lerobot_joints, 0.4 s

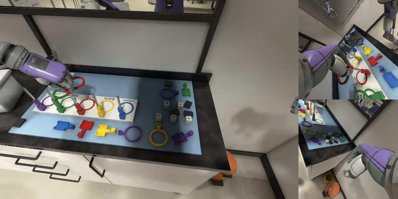R joints 49 110 -45 121 116 -42 -25, 345 -372 204, 0 0 -100, 84 54 0, 17, tips 15 24 124, 15 69 125, 7 44 74, -10 40 66. L joints 36 67 -10 101 104 -83 -76, 411 323 163, 26 -2 -96, 0 100 -3, 3, tips 15 -33 124, 16 -57 125, 7 -45 63, -10 -43 56. Torso joints 519. Base. Head 6 49. Camera 105 8 497, 65 7 -75, 10 -99 0
{"right_j1.pos": 49.0, "right_j2.pos": 109.9, "right_j3.pos": -44.7, "right_j4.pos": 120.6, "right_j5.pos": 115.8, "right_j6.pos": -41.6, "right_j7.pos": -24.6, "right_grip.pos": 18, "right_thumb_x.pos": 14.8, "right_thumb_y.pos": 24.4, "right_thumb_z.pos": 124.3, "right_index_x.pos": 15.3, "right_index_y.pos": 69.2, "right_index_z.pos": 125.4, "right_middle_x.pos": 6.5, "right_middle_y.pos": 43.5, "right_middle_z.pos": 74.1, "right_ring_x.pos": -9.9, "right_ring_y.pos": 40.2, "right_ring_z.pos": 65.9, "left_j1.pos": 35.9, "left_j2.pos": 66.9, "left_j3.pos": -10.3, "left_j4.pos": 101.2, "left_j5.pos": 104.4, "left_j6.pos": -83.3, "left_j7.pos": -76.3, "left_grip.pos": 3, "left_thumb_x.pos": 15.1, "left_thumb_y.pos": -32.6, "left_thumb_z.pos": 124.1, "left_index_x.pos": 15.9, "left_index_y.pos": -56.9, "left_index_z.pos": 125.2, "left_middle_x.pos": 6.6, "left_middle_y.pos": -44.7, "left_middle_z.pos": 63.0, "left_ring_x.pos": -10.1, "left_ring_y.pos": -42.6, "left_ring_z.pos": 55.7, "t1.pos": 518.9, "forward.pos": 0.0, "left.pos": 0.0, "turn_left.pos": 0.0, "pan.pos": 5.9, "tilt.pos": 48.8}

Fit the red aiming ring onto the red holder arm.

{"right_j1.pos": 49.0, "right_j2.pos": 109.9, "right_j3.pos": -44.7, "right_j4.pos": 120.6, "right_j5.pos": 115.7, "right_j6.pos": -41.7, "right_j7.pos": -24.5, "right_grip.pos": 18, "right_thumb_x.pos": 14.8, "right_thumb_y.pos": 24.4, "right_thumb_z.pos": 124.3, "right_index_x.pos": 15.2, "right_index_y.pos": 69.0, "right_index_z.pos": 125.4, "right_middle_x.pos": 6.5, "right_middle_y.pos": 43.6, "right_middle_z.pos": 74.3, "right_ring_x.pos": -9.9, "right_ring_y.pos": 40.2, "right_ring_z.pos": 66.0, "left_j1.pos": 35.2, "left_j2.pos": 66.8, "left_j3.pos": -10.3, "left_j4.pos": 101.2, "left_j5.pos": 104.2, "left_j6.pos": -82.9, "left_j7.pos": -76.7, "left_grip.pos": 0, "left_thumb_x.pos": 17.0, "left_thumb_y.pos": -48.3, "left_thumb_z.pos": 119.2, "left_index_x.pos": 18.8, "left_index_y.pos": -40.4, "left_index_z.pos": 118.6, "left_middle_x.pos": 6.5, "left_middle_y.pos": -44.8, "left_middle_z.pos": 62.9, "left_ring_x.pos": -10.1, "left_ring_y.pos": -43.6, "left_ring_z.pos": 55.7, "t1.pos": 518.7, "forward.pos": 0.0, "left.pos": 0.0, "turn_left.pos": 0.0, "pan.pos": 5.8, "tilt.pos": 48.7}
